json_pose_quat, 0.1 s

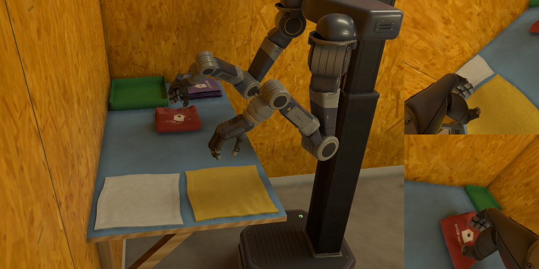R 518 -139 926, 7 -7 -100, 67 -74 9, 48, tips 15 15 124, 21 78 125, 4 78 125, -13 79 122, -28 81 109. L 378 260 944, 9 0 -100, -100 0 -9, 35, tips 15 -22 124, 21 -72 126, 4 -72 126, -13 -72 121, -28 -74 109. Base. Camera 505 1215 1564, -5 -86 -50, -100 6 -1
{"right": {"position": [0.518, -0.139, 0.926], "rotation": [0.044, 0.931, 0.361, 0.018], "gripper": 0.048, "thumb": [0.015, 0.015, 0.124], "index": [0.021, 0.078, 0.125], "middle": [0.004, 0.078, 0.125], "ring": [-0.013, 0.079, 0.122], "little": [-0.028, 0.081, 0.109]}, "left": {"position": [0.378, 0.260, 0.944], "rotation": [0.031, -0.706, 0.707, -0.032], "gripper": 0.035, "thumb": [0.015, -0.022, 0.124], "index": [0.021, -0.072, 0.126], "middle": [0.004, -0.072, 0.126], "ring": [-0.013, -0.072, 0.121], "little": [-0.028, -0.074, 0.109]}, "base": [0.000, 0.000, 0.000]}

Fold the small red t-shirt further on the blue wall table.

{"right": {"position": [0.522, -0.137, 0.918], "rotation": [0.050, 0.954, 0.295, 0.015]}, "left": {"middle": [0.004, -0.071, 0.125]}}
